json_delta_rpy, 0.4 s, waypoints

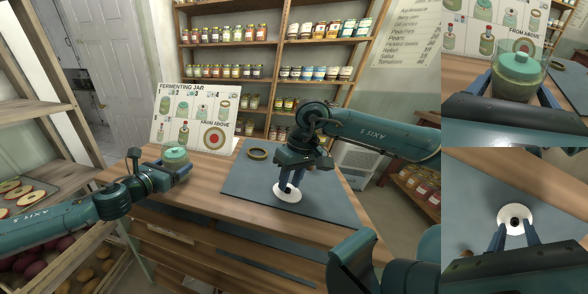R 321 -349 42, 0 1 -100, 12 99 1, 36. L 543 -73 54, 65 -75 -15, -76 -65 -1, 87. Base. Head -24 29. Camera 112 -37 344, 79 -36 -49, -41 -91 0

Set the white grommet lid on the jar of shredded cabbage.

{"right": {"position": {"x": 0.0, "y": 0.0, "z": -12.0}, "rotation": {"roll": 0.0, "pitch": -0.1, "yaw": 0.5}}, "left": {"position": {"x": 0.1, "y": -0.6, "z": 0.9}, "rotation": {"roll": 0.3, "pitch": -0.2, "yaw": 0.2}, "grip": 0.70}, "base": {"forward": -0.3, "left": 0.0, "turn_left": 0.0}, "head": {"pan": 0.1, "tilt": 0.0}}
